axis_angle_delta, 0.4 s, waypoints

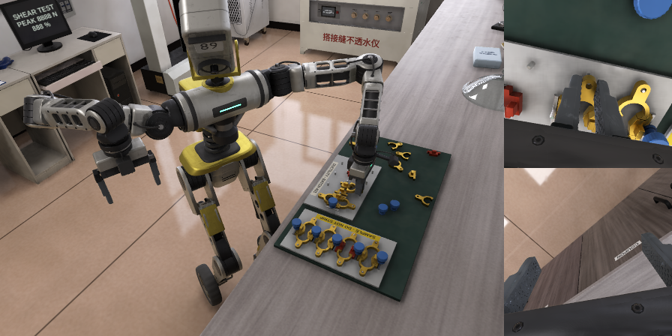R 292 -362 297, 0 0 -100, 0 100 0, 110. L 414 288 50, 0 0 -100, 47 -88 0, 15. Base. Camera 1043 -392 881, -70 34 -63, 49 87 -8

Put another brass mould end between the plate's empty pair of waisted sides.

right position: 0.0 0.0 0.0
left position: 0.0 0.0 -0.3; rotation: 0.45 -0.89 0.00 7.8; gripper: 0.0
base: 0.0 0.0 0.0
